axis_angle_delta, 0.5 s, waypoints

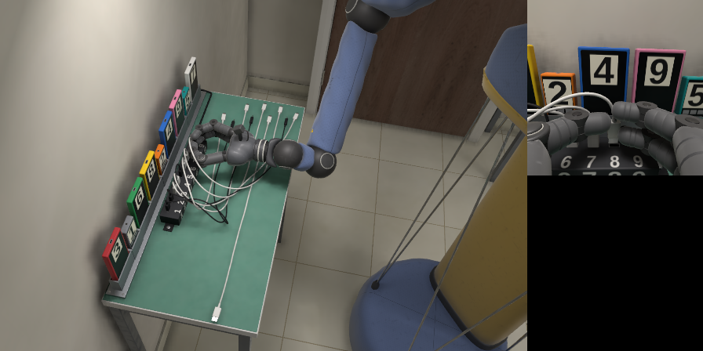R 666 -544 878, 78 -61 -11, -62 -78 -3, 3, tips 0 -16 159, 15 5 160, -15 14 161. Base. Camera 896 324 1889, -28 -54 -79, -91 41 4

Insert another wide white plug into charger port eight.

position: 0.1 -0.2 -0.7; rotation: -0.14 0.86 -0.49 1.6; gripper: 0.0; thumb: 0.0 0.6 -0.3; index: 0.0 -0.4 -0.3; middle: 0.0 -0.6 -0.3
base: 0.0 0.0 0.0
